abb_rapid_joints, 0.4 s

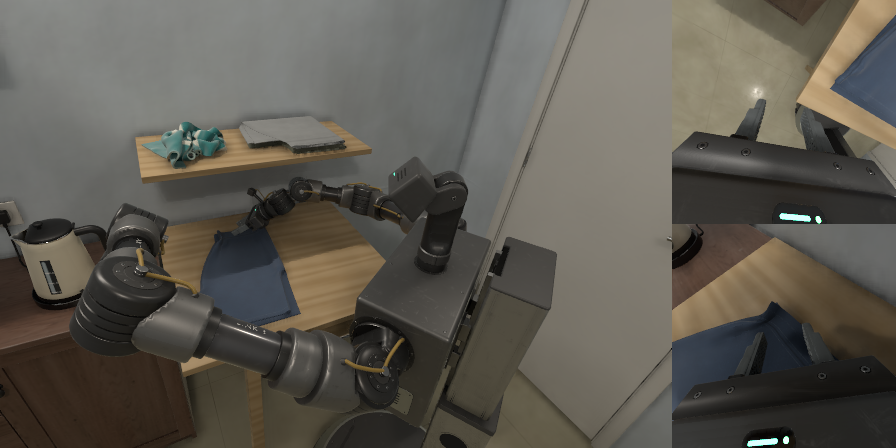R joints 75 31 -68 74 -45 -22 -94, 783 -183 859, 70 36 -61, 45 -89 0, 50. L joints 127 35 -126 92 -76 29 -57, 552 339 950, 0 0 -100, -31 -95 0, 50. Torso joints 589. Base. Camera -51 624 1623, 39 -74 -54, -86 -51 7
T_ROB_R: MoveAbsJ [75.1,31.1,-68.0,74.2,-45.1,-21.7,-94.1], vmax, fine, tool0;
T_ROB_R: g_MoveTo 50.5;
T_ROB_L: MoveAbsJ [127.5,35.0,-126.1,92.1,-76.4,29.4,-57.2], vmax, fine, tool0;
T_ROB_L: g_MoveTo 49.9;
Set_torso [589.5];
Set_base [0.0,0.0,0.0];

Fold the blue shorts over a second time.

T_ROB_R: MoveAbsJ [74.5,33.8,-67.5,76.7,-45.4,-22.6,-92.8], vmax, fine, tool0;
T_ROB_L: MoveAbsJ [126.8,33.2,-125.5,91.3,-76.0,29.3,-57.3], vmax, fine, tool0;
Set_base [0.0,0.0,0.3];
